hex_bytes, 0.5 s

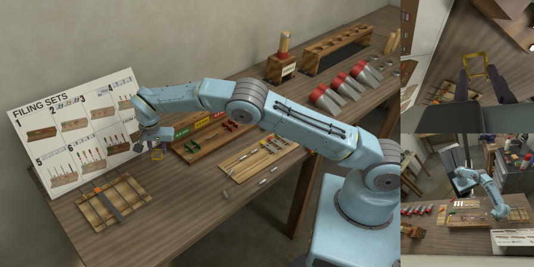R -171 753 835, 0 100 0, 100 0 -6, 34. Camera 819, -1 63 77, 100 1 0

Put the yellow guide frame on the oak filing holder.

9109B84F180D80563DFFF
